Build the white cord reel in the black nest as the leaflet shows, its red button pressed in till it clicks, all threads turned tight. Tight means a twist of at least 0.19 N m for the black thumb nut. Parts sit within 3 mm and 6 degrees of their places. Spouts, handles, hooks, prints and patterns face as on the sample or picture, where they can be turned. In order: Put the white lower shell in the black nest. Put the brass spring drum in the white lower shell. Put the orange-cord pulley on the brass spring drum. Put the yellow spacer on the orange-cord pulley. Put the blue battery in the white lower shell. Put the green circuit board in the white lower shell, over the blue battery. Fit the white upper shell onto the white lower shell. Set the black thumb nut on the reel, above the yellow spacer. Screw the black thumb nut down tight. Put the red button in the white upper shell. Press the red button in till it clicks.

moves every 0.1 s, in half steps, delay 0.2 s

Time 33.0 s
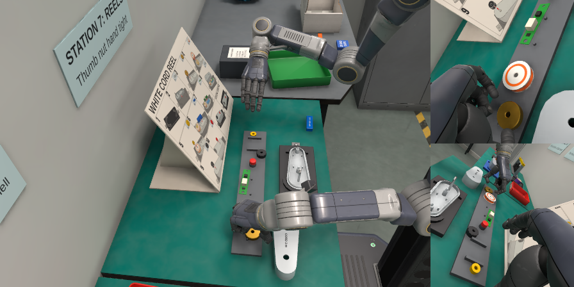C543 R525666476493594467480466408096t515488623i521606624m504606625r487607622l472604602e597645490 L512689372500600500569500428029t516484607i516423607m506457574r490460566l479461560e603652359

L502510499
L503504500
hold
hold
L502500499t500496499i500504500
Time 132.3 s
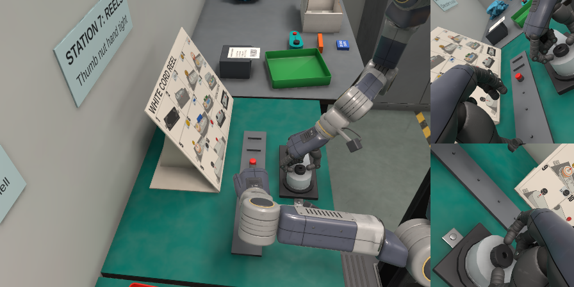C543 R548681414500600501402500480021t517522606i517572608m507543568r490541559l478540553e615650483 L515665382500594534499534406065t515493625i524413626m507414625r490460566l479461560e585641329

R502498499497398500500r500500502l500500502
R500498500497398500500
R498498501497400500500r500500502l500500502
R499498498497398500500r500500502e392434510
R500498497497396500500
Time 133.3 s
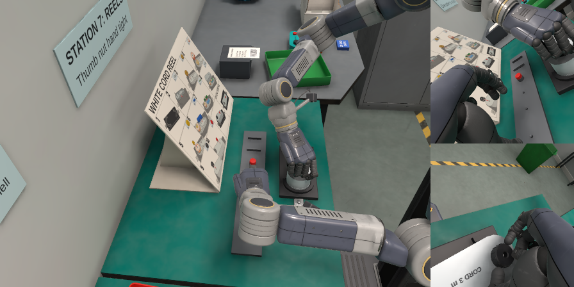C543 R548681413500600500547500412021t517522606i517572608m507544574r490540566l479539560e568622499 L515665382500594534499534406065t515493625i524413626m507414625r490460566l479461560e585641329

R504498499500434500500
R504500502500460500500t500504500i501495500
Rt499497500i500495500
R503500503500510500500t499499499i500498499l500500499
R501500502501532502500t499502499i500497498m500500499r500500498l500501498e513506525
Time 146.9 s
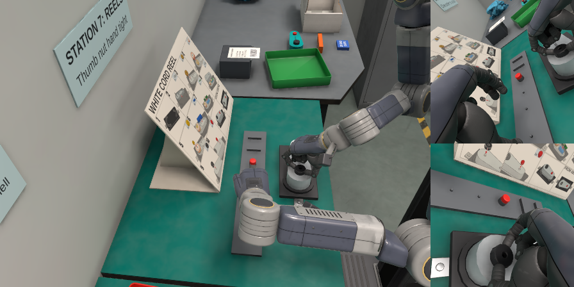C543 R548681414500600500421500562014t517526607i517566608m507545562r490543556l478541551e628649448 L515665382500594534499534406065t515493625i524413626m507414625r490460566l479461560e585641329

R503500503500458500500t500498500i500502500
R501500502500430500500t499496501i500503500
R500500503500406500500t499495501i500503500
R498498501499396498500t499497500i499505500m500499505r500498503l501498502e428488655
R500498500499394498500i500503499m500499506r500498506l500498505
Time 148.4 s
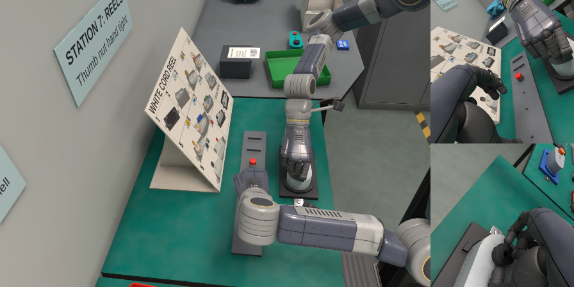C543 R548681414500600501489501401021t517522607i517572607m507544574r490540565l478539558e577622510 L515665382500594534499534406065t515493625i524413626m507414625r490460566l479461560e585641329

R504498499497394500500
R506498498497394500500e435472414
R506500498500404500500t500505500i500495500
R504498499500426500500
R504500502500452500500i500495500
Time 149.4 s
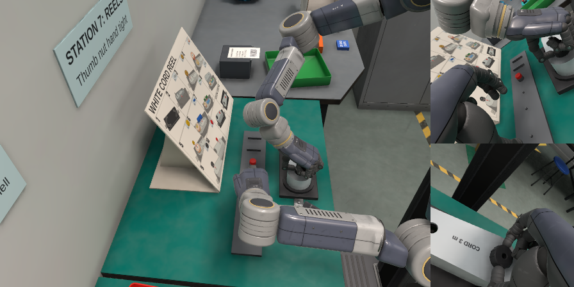C543 R549681413501600500596499474017t517523606i518565608m507544574r490540566l479539559e553612482 L515665382500594534499534406065t515493625i524413626m507414625r490460566l479461560e585641329

R500502503500598500500i500498499m500500497l500500497
R501500504500606500500i500497499m500500497r500500497e567528585
R503500503498604501500t501502500i501496499m500500497r500500497l501500498
R503500503500598500500t501503500i501495499m500500497r500500497l501501498
R503500503500594500500m500500497r500500497l501501498
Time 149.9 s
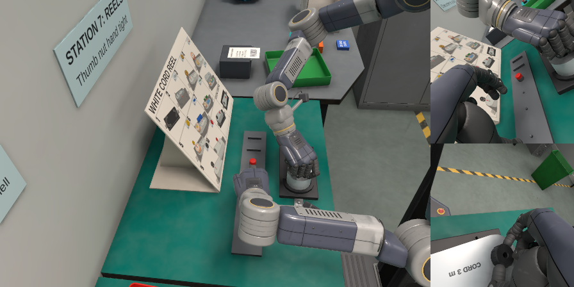C543 R548681413500600501553500415014t517526606i517567607m507544570r490540563l479540556e565617501 L515665382500594534499534406065t515493625i524413626m507414625r490460566l479461560e585641329

R503502503500592500500t501504498i501494498m500500497l500500498
R504502502500592500500t501505498m500500497r500501497l500500498
R504502502500592500500m500500497l500500498
R504502502500592500500i501493498m500501498l500501498
R504502502503596500500r499501499
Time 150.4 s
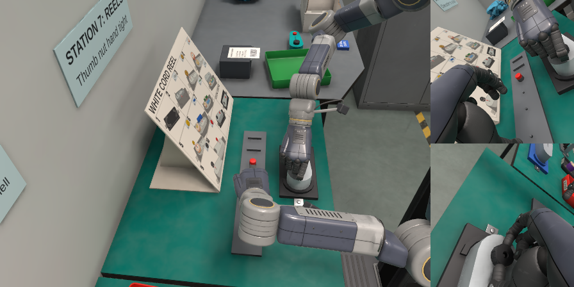C543 R548681414500600500476500403014t517526606i518566607m507544566r490540559l479540553e584627511 L515665382500594534499534406065t515493625i524413626m507414625r490460566l479461560e585641329

R504502502503602500500
R504500502503606500500
R504500502502606499500r500502499l500501500
R505502503502606499500
R507502502504608499500
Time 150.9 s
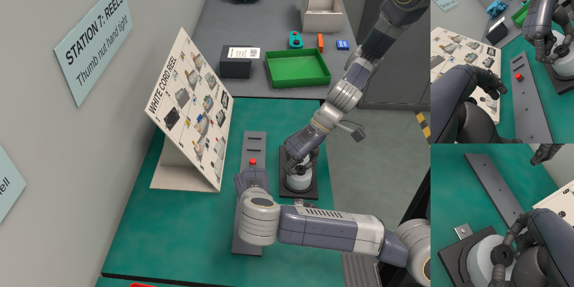C543 R548681414500600499408499460014t517526607i518566608m507545563r490542557l478541551e610647490 L515665382500594534499534406065t515493625i524413626m507414625r490460566l479461560e585641329

R508504501504596499500e575494330
R508504501503572497500
R507502502503546497500
R507502502
R507502502502504499500
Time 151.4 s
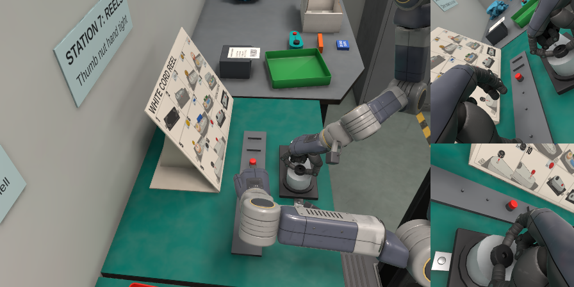C543 R548681414499600499416500554014t517526607i518566608m507545563r490543556l478542551e628650452 L515665381500594534499534406065t515493625i524413626m507414625r490460566l479461560e585641329

Rt501503498i500494497m500501499
Rt501501499i500496498
Ri500497498m500500501r500499501l501499501
Ri500497499m500499502
Rt500501500i500499500m500500501l500500501
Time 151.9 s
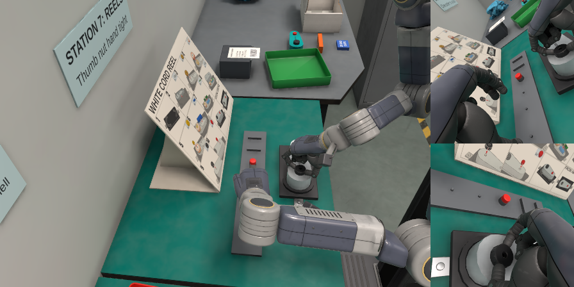C543 R549681414500600500421500562015t518526606i517566608m507545563r490543556l478542551e629649447 L515665382500594534499534406065t515493625i524413626m507414625r490460566l479461560e585641329

R503500503500498500500t500499500i500500501m500500499r500501499l500501499
R503498503500482500500t500498500i500501500
R503500503500462500500t500496500i500503500m500500499
R501500502500434500500t499496500i499504499
R500500503500412500500
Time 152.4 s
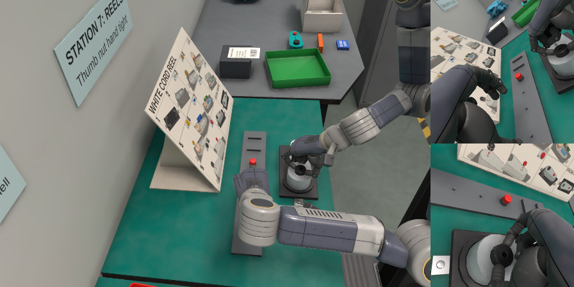C543 R549681414500600500418500557016t518525607i517568608m507545563r490543556l478542551e628649449 L515665381500594534499534406065t515493625i524413626m507414625r490460566l479461560e585641329

R497498503500400500500m500499503r500499502l500499502e412490667
R498498501499396498500m500499507r500498504e421468650
R503500500499394498500t500501500m500498507r500497505l501498505
R504500499499394498500m500500506r500499506l500499503
R503500497499398498500m500500505r500499504l501498504
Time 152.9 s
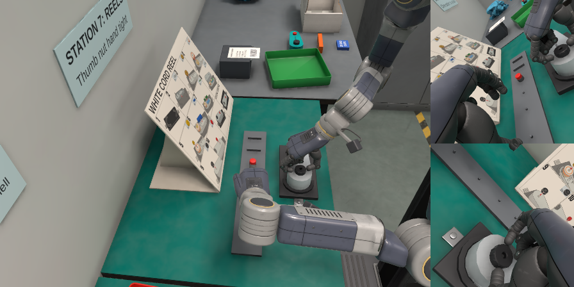C543 R548681414500600501402500481022t517521607i517572607m507544566r490542558l478541552e611649486 L515665382500594534499534406065t515493625i524413626m507414625r490460566l479461560e585641329

R502498499497404500500r500500504l501498503
R500498500497408500500l501499503e392406557
R500498500499410498500
R499498498499412498500e404418506
R499498498497414500500l500500501
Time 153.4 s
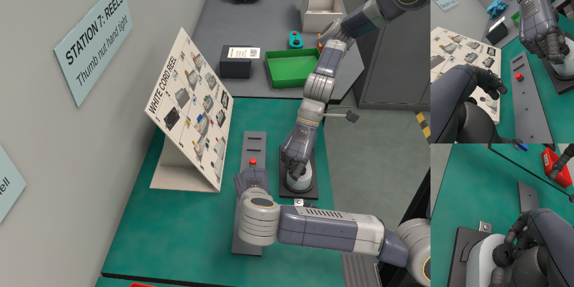C543 R549681414500600501458501409021t517522607i517572607m507543574r490540565l479538558e586628510 L515665382500594534499534406065t515493625i524413626m507414625r490460566l479461560e585641329

R500498497497414500500
R503498497499406498500
R504500499499398498500
R504498499497394500500e437482417
R504498499499394498500t500502500i500499500
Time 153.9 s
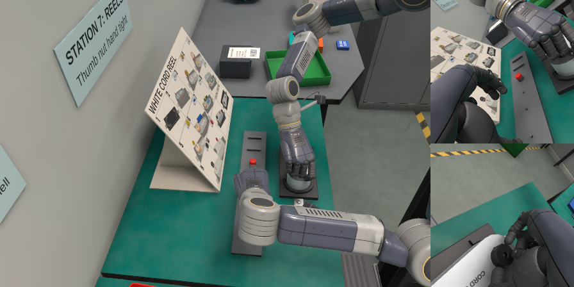C543 R548681413500600501540501408020t517522607i517572607m507543574r490540566l479539560e565615504 L515665382500594534499534406065t515493625i524413626m507414625r490460566l479461560e585641329

R504498499500412500500t500505500i500495500
R504500499500436500500e471480439
R504500502500464500500t500502500i500495500
Rt500497499i501495500
R504500502498512501500
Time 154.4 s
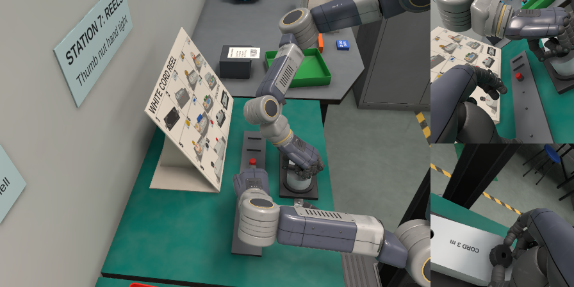C543 R548681413500600500595500470016t517525607i517568608m507543574r490540566l479539560e552610483 L515665381500594534499534406065t515493625i524413626m507414625r490460566l479461560e585641329

R501500502501534502500t499501499i500499499
R500502503501562502500t500505499i500499499m500500499r500500499l500501499e526514557
R500502503500588500500t500508498i500497498m500500497r500500497l501500497
R501500504500602500500i501496498l501500497e558524590
R501500504500606500500t501506499i501494498m500500497r500500497l501500497
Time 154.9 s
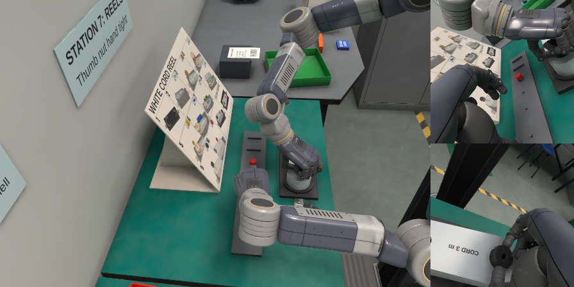C543 R548681413500600500588500452015t517524606i518565607m507544574r490540565l479539559e555611489 L515665381500594534499534406065t515493625i524413626m507414625r490460566l479461560e585641329

R503500503500600500500i501493498m500500497r500500497l500500497e558512571
R503500503500592500500m500500497
R503502503500586500500m500500497r500500497l500500498
R503502503500582500500m500500497l500501498
R504502502500580500500m500500497r500501497e573562505
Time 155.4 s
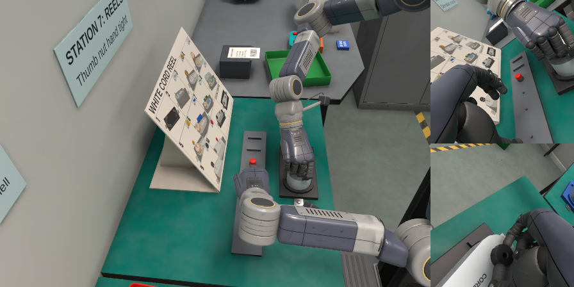C543 R548681413500600500513500401013t517526606i517566608m507544569r490540561l479539555e570615509 L515665382500594534499534406065t515493625i524413626m507414625r490460566l479461560e585641329

R504502502501584502500
R504502502503590500500m500501498l500501499
R504502502503594500500m500501498r499501499l500501499
R504502502503600500500
R504502502503604500500
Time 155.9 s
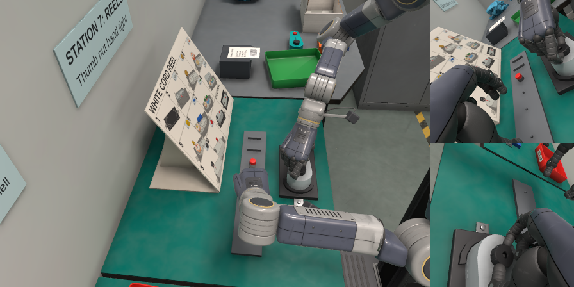C543 R548681414500600499438500421013t517527607i517566608m507544565r491541557l479540552e592633508 L515665382500594534499534406065t515493625i524413626m507414625r490460566l479461560e585641329

R504500502503604500500r500501499l500501499
R504500502503600500500
R507502502502588499500
R508504504502578499500
R510504502503570497500
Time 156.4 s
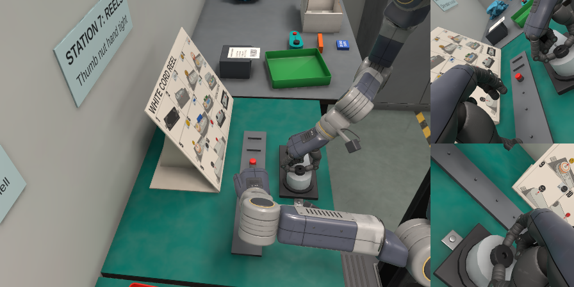C543 R548681414500600499400499495014t517526607i517566608m507545563r490542556l478542551e615651478 L515665382500594534499534406065t515493625i524413626m507414625r490460566l479461560e585641329

R508504501503560497500
R506502501503544497500
R506502501502522499500
hold
hold
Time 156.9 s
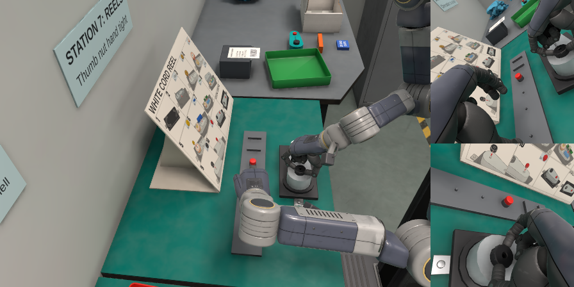C543 R548681414500600499418500557014t517526607i517566608m507545563r490542556l478542551e631648445 L515665381500594534499534406065t515493625i524413626m507414625r490460566l479461560e585641329

hold
Rt501503499i501496498
R504500502500496500500t500501500i500499500
R504500502500478500500t500499500i500501500
R503500503500460500500t499497500i499502500
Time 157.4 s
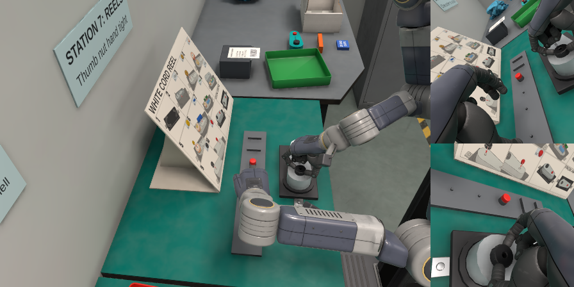C543 R548681414500600500422500562014t518526607i517566608m507545563r490542556l478542551e632647444 L515665382500594534499534406065t515493625i524413626m507414625r490460566l479461560e585641329

R503502503500446500500t499495501i500503500
R500500503500436500500t499495500i500503500
R497496500498428501500t500498500i500503500e403504649
R497496500498414501500m500500501r500500501l500500501e399480655
R503502503500402497500m500499505r500500503l500498504
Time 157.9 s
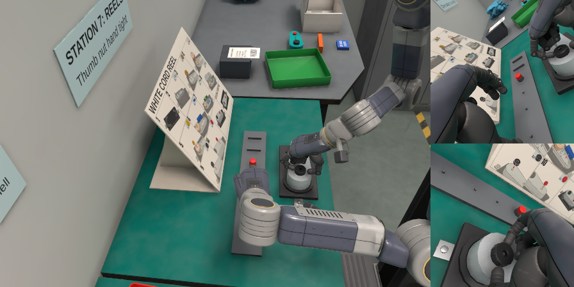C543 R549682414500600501404500527021t517522607i517570608m507545563r490542556l478542551e624652465 L515665382500594534499534406065t515493625i524413626m507414625r490460566l479461560e585641329

R504502502500396497500m500500506r500499503l500499503e434450621
R503500500499394498500m500500506r500498507l501498505
R503498500497400500500t500500499m499500506l500500503
R502498499497406500500r500500504l500500503
R500500500499410498500m500500503r500500502l500500502
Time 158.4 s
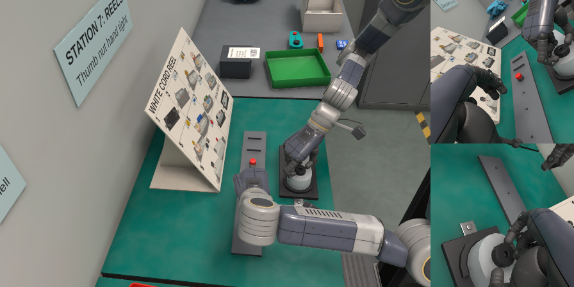C543 R548682414500600501420501440022t517521607i517572608m507544569r490541560l478540555e601641501 L515665382500594534499534406065t515493625i524413626m507414625r490460566l479461560e585641329

R497498500499414498500r500500502e395402524
R497498500497416500500m500500501
R499500498497418500500l501500501
R502500499497418500500
R504498499499410498500
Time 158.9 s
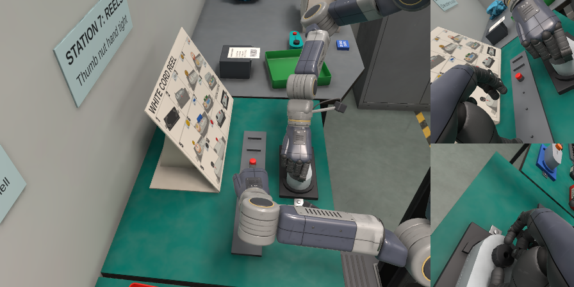C543 R548681414500600501484501401021t517522606i517572608m506544574r490540565l478540558e573616511 L515665382500594534499534406065t515493625i524413626m507414625r490460566l479461560e585641329

R504498499499400498500l500499501
R503498497499394498500
R504500499500394500500t500501500i500498499e441478406
R506500498500412500500t500505501i500495500
R504498499500436500500t500505500
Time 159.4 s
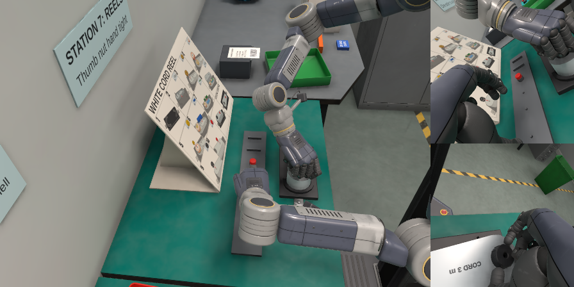C543 R548681413500600500572500431021t517522606i517572608m506544574r490540566l479539560e558612495 L515665382500594534499534406065t515493625i524413626m507414625r490460566l479461560e585641329

R504498502500464500500i500495500
Rt499498500i500495500
R503500503498512501500i500499500e502498512
R503500503498534501500t499501499i500499499m500500499r500500499l500500499
R500500503501562502500t500502499m500500498r500500498l501501498
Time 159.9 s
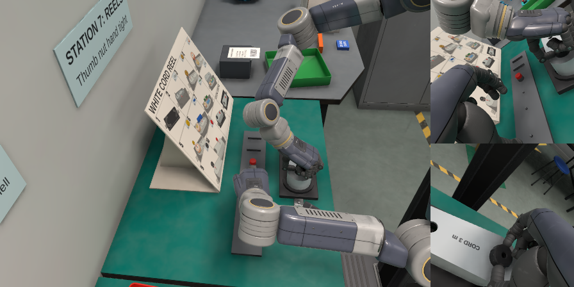C543 R549681413501600500597500475016t518525607i517567608m506544574r490540566l478539560e551609482 L515665381500594534499534406065t515493625i524413626m507414625r490460566l479461560e585641329

R500502503500588500500t500503499i500498499m500500497r500500497e542520580
R501500504500602500500l500501498
R501498504500606500500m500500498
R503500503500602500500t501500500l500500499e555508571
R503500503500594500500e557518554
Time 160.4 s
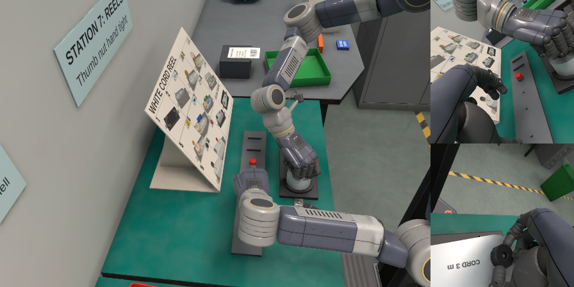C543 R548681413500600501563500422015t516525606i517566608m506544571r490540563l479540558e560612498 L515665382500594534499534406065t515493625i524413626m507414625r490460566l479461560e585641329

R503500503500588500500e567538538
R504500502500586500500
R504500502501584502500e584572501
R504500502501586502500
R503500503501590502500
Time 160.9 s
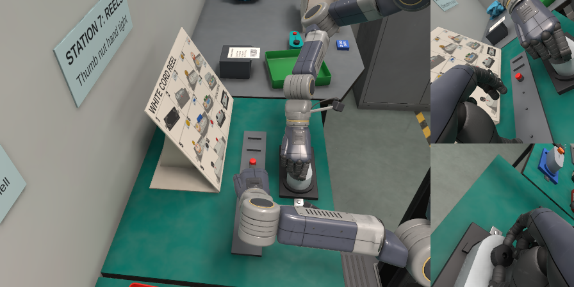C543 R548681413501600500480500402015t516525606i517566608m506544570r490540563l479540557e577620512 L515665382500594534499534406065t515493625i524413626m507414625r490460566l479461560e585641329

R503500503501596502500
R503500503503602500500
R504500505503606500500
R504500505503608500500
R503500503503604500500
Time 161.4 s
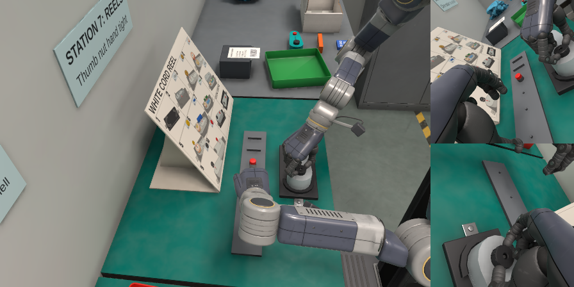C543 R548681414500600499412500452015t517525606i517566608m506544570r490540563l479540557e605644497 L515665382500594534499534406065t515493625i524413626m507414625r490460566l479461560e585641329

R507502502504596499500
R511502504504586499500i500498499
R510502502503570497500
R507502502502552499500
R507500502503528500500
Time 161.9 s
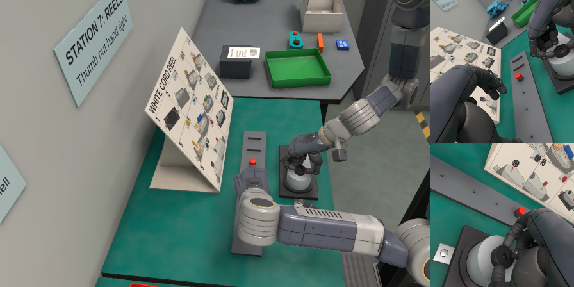C543 R548681414499600499409500541015t517524606i517566608m506544570r490540563l479540557e627651458 L515665382500594534499534406065t515493625i524413626m507414625r490460566l479461560e585641329

hold
hold
hold
Rt500501500
R503500500500496500500i500499500
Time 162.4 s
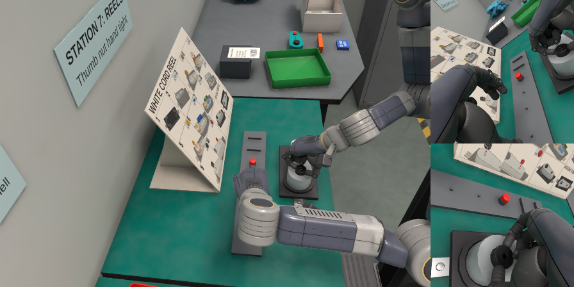C543 R549681414500600500422500562015t517524606i517566607m506544570r490540563l479540557e631648445 L515665382500594534499534406065t515493625i524413626m507414625r490460566l479461560e585641329

R501500502499480498500t500499500i500501500e489512537
R503502503499460498500t500497500i500502500
R503502503500438500500t500495500i500503500
R500498500498422501500t500498500
R497496500498412501500i500502500e409494660
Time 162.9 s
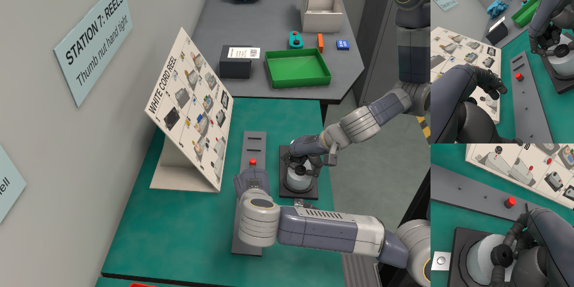C543 R549681414500600500415500553016t517524607i517567608m506544570r490540563l479540557e629650453 L515665381500594534499534406065t515493625i524413626m507414625r490460566l479461560e585641329

R498498501500402500500i499503500e414472651
R503502503500396497500m500500502r500500502l500500501
R503500500499394498500m500500503l500500502
R503500500497398500500m500500503r500500502
R500498500497404500500m500500502r500500502
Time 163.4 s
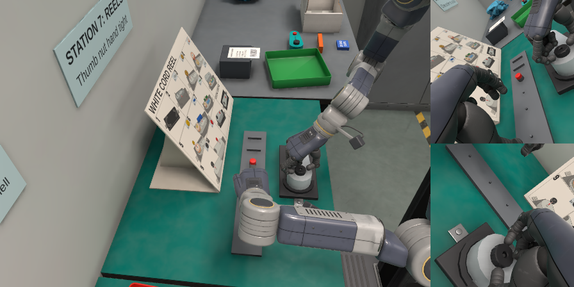C543 R548682414500600501403500476021t517521606i517571608m506544570r490540563l479540557e607646492 L515665382500594534499534406065t515493625i524413626m507414625r490460566l479461560e585641329

R500498500499408498500l500499501
R499498498499412498500e390398536
R497498500497416500500
R497498500497418500500e421434489
R499500498497418500500l501500500
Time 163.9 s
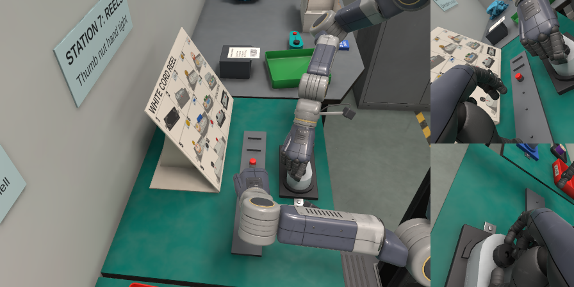C543 R549682414500600502469502405021t517522606i517572608m506544574r490540566l478539559e580623511 L515665382500594534499534406065t515493625i524413626m507414625r490460566l479461560e585641329

R503498497497414500500
R503498497499404498500
R504500499499396498500e441488419
R504500499500394500500
R504498499498402501500t500505500i501495500e448480408
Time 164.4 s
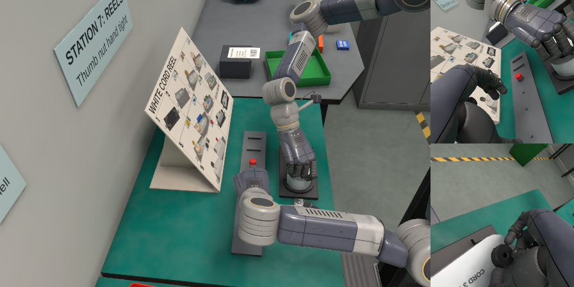C543 R548681413500600501549501413021t517522606i517572608m506544574r490540566l479539559e563613502 L515665382500594534499534406065t515493625i524413626m507414625r490460566l479461560e585641329

R504498499500424500500
R504498502500450500500i501495500
R504500502500476500500t499498500i500495500
R504500502500500500500i500495500
R503500500500524500500t499499499i500499499
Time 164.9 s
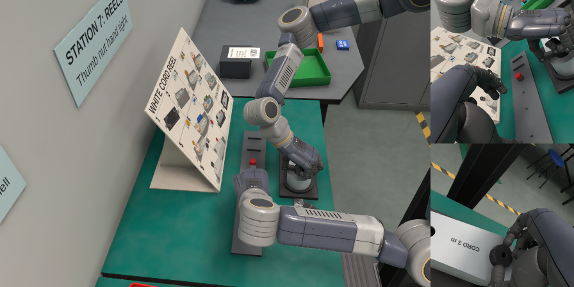C543 R548681413500600500595500469016t517525607i517568608m506544574r490540566l479539559e552608483 L515665381500594534499534406065t515493625i524413626m507414625r490460566l479461560e585641329

R500500503501546502500t500502499m500500499r500500498l500500499e517508543
R500500503501576502500t500504499i500499499m500500498r500500497l500500498e531512570
R500500503498598501500m500500497
R501500504498604501500l500501498e558518590
R501500504500602500500r500501499
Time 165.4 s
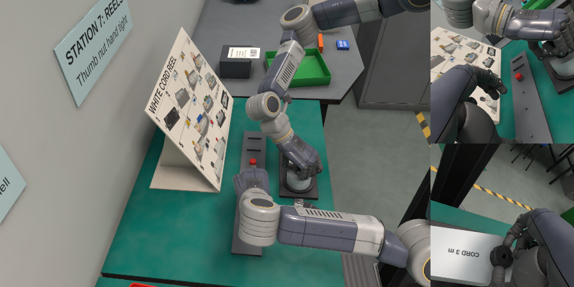C543 R548681413500600501588500452016t517524606i517566607m506544573r490540565l479539559e555610491 L515665381500594534499534406065t515493625i524413626m507414625r490460566l479461560e585641329

R503500503500596500500t501500500m500500499
R504500502500588500500e561528546
R504500502500584500500e568544530
R503500503500586500500
R503500503500586500500
